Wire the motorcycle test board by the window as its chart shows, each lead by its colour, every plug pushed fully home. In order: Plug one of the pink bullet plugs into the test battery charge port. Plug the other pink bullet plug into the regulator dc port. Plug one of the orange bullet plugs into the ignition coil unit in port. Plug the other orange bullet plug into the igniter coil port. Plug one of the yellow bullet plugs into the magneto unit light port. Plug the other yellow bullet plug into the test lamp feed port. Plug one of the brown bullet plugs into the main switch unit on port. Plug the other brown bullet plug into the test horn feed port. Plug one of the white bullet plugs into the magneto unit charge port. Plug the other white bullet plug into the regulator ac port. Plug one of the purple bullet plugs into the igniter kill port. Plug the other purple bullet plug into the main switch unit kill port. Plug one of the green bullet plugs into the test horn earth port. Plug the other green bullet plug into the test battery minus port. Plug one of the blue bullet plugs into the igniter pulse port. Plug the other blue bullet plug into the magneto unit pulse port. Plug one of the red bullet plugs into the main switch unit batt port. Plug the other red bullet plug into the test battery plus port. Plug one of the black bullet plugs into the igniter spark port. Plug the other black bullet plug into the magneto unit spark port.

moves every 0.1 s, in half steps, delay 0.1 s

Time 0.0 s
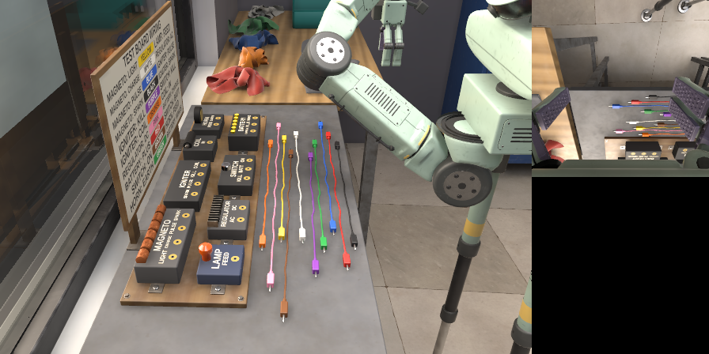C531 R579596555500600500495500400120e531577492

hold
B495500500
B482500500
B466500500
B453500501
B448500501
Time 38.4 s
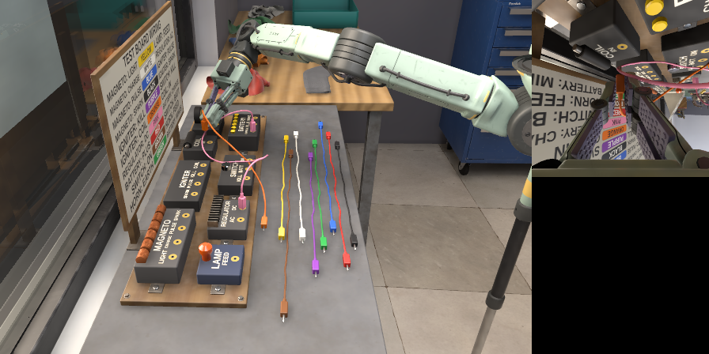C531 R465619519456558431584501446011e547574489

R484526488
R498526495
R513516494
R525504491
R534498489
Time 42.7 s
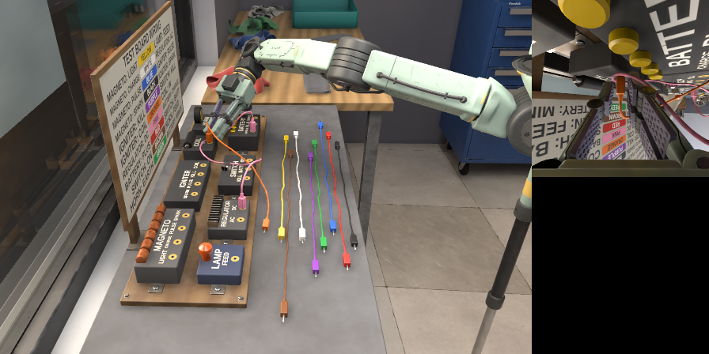C531 R468629521455555430584500446018e547579491

R530442498508496499500
R535430460519492498500
R535434427527490497500e489430382
R538450413531490495500
R538464404532488494500
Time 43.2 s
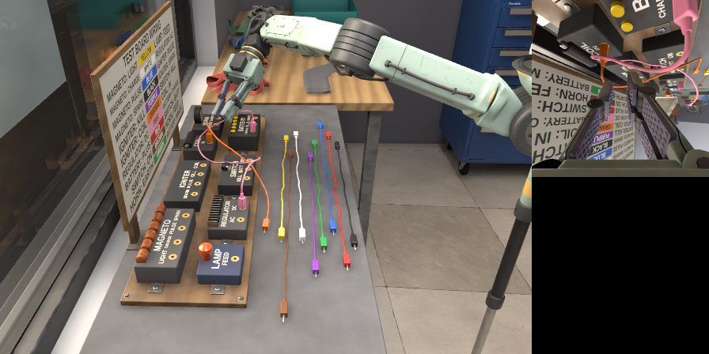C531 R477613514459565436587507451018e546563471

R538470400532486494500
R537480398534486493500
R537488396534486493500
R538496393533488492500e539494358
R537504398532488492500e536528361
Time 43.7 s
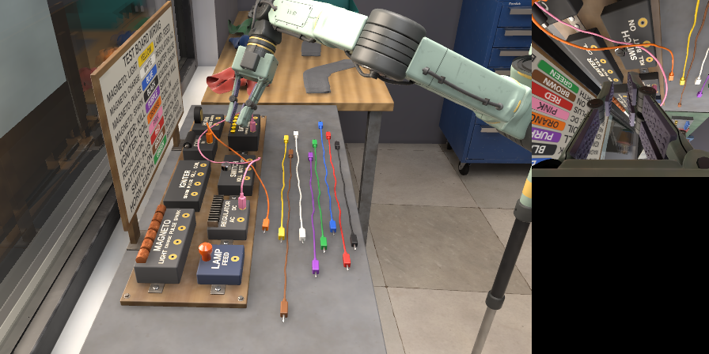C531 R486607490466582454591516462018e552555440

R536514399532488494500e542544363
R534522395534486493500
R534532399534486493500
R533544406532488494500
R528558415532490494500
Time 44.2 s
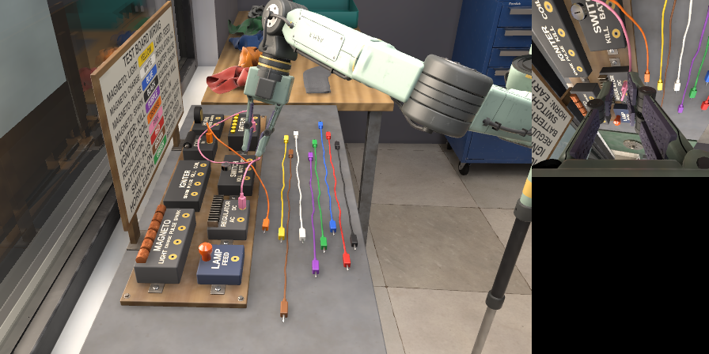C531 R497613460475595481596521480018e569567399

R526572425532488494500e570560416
R519580445526490495500
R511578466518494496500
R506564484
R501540493502498499500
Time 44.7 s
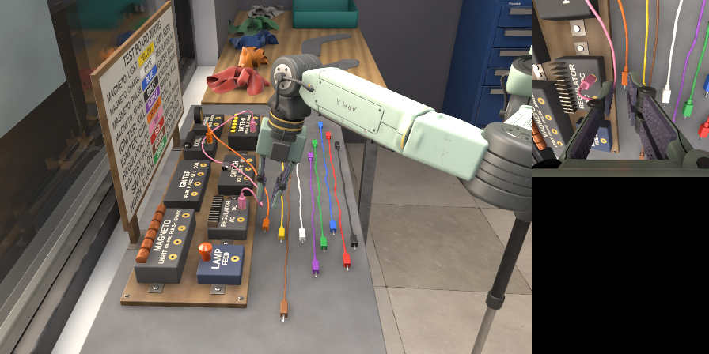C531 R502630446479598501597521492018e581580385

R502520499
R500508500
hold
hold
R497512499
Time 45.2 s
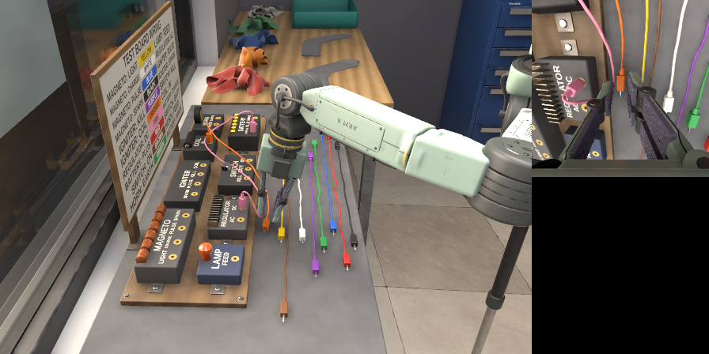C531 R502636445479598501597521493018e582583384

R496522500
R497524499
R500520500
R500516500
R502514499
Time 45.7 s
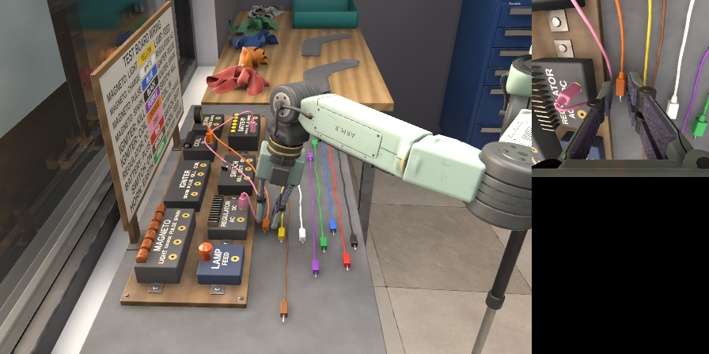C531 R501640445479598501597521492019e581585384

R510510498
R519506498
R514498498
R504494498
R500488500496500495500
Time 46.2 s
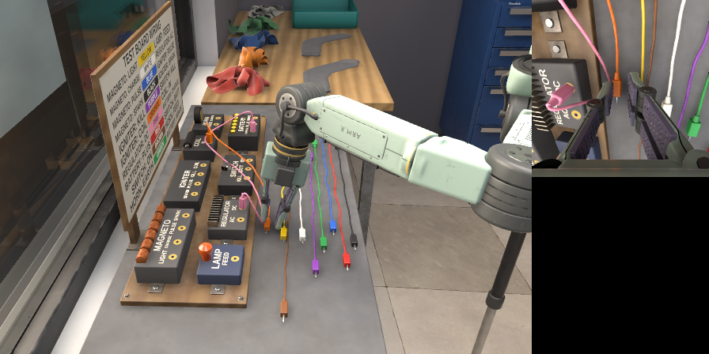C531 R503639445478598501597522492019e583584383

R501484502489500496500
R499486503478500495500
R498488505470498492500
R498490505465498490500
R498490505463498490500
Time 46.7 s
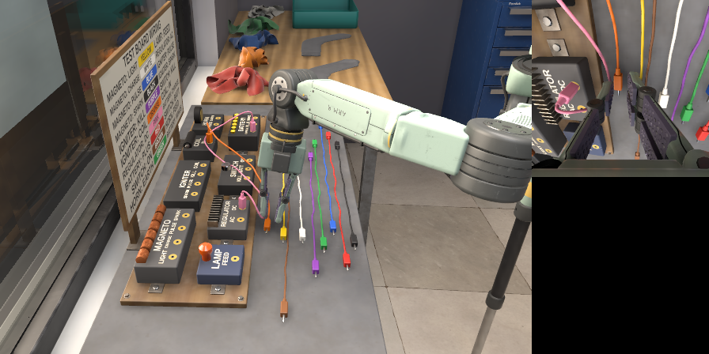C531 R503636446484597484598515490018e577577389

R498492505464498492500
R498492505464498492500
R500492504465498491500
R501492506468498492500
R501494506478500495500
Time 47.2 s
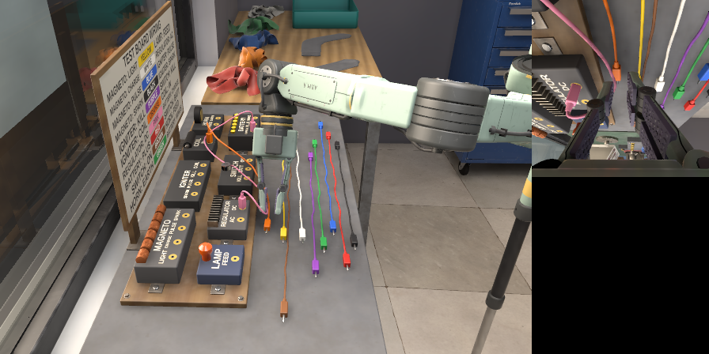C531 R503634447492588453599503489018e564568404

R500498504488500497500
hold
hold
hold
R494514501500498500500
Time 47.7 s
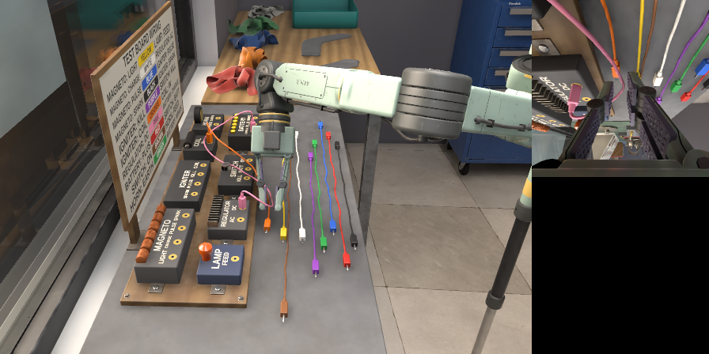C531 R503633448494584446599500489018e560566410

R487526499500494500500
R488530499
R496524500
R500518500
R501514502
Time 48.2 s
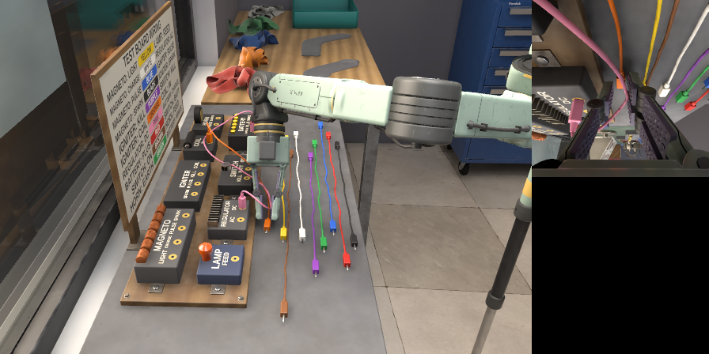C531 R501640448496584445600500492018e558570411

R500510500
R500504500
R500502500500500500482
hold
hold
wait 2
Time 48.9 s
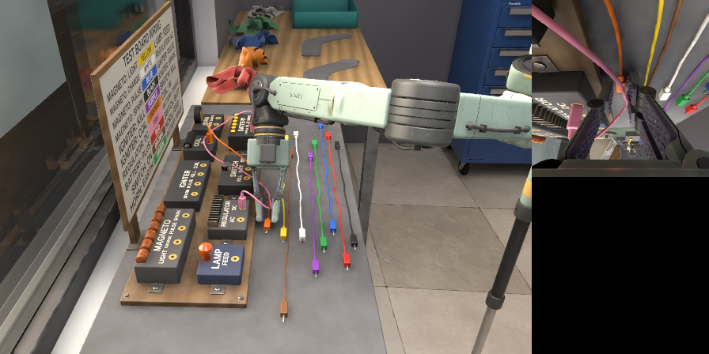C531 R501641448496584445600500492017e557570412

hold
hold
hold
hold
hold
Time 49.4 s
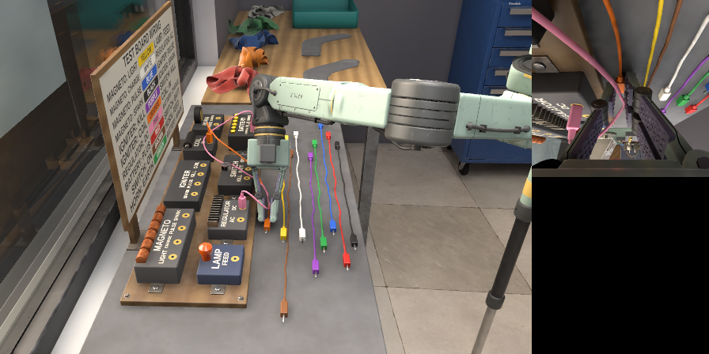C531 R501641448496584445600500492011e557570412

R500480500503498503500
R500456500506496504500
R501434502513490510500
R501426502522482514500
R500430504525478517500e534484467
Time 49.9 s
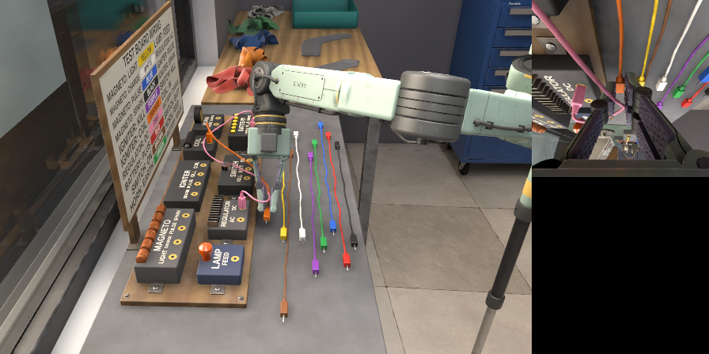C531 R501632448494586450600504495011e561566409

R499434507526478519500
R499438512526478519500
R498438516526478519500
R497442519526478519500
R495444522526478519500
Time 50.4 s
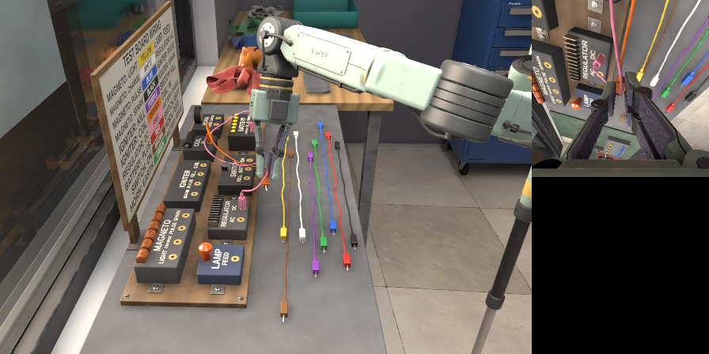C531 R501613451485595472595521521011e570561401

R490446526526480519500
R489450529526480519500
R485452535526478519500
R482456539526478519500
R479462542526480519500
